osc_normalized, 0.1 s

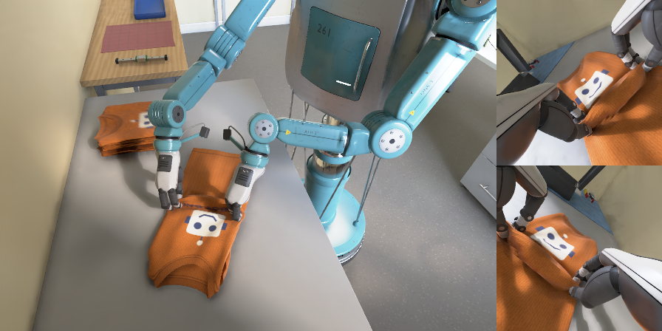R 610 -75 15, -4 6 -100, 79 62 1, 2, tips 17 41 122, 21 58 124, 4 58 124. L 524 53 18, 4 -6 -100, -88 -47 0, 3, tips 15 -33 126, 22 -50 126, 4 -53 125. Base. Camera 815 409 652, -48 -51 -72, -73 68 0

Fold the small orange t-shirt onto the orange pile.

[0.000, 0.000, 0.000, 0.000, 0.000, 0.000, 1.00, 0.000, 0.000, 0.000, 0.000, 0.000, 0.000, 0.000, 0.000, 0.000, 0.000, 0.000, 0.000, 0.000, 0.000, 0.000, 1.00, 0.000, 0.000, 0.000, 0.000, 0.000, 0.000, 0.000, 0.000, 0.000, 0.000, 0.000, 0.000]
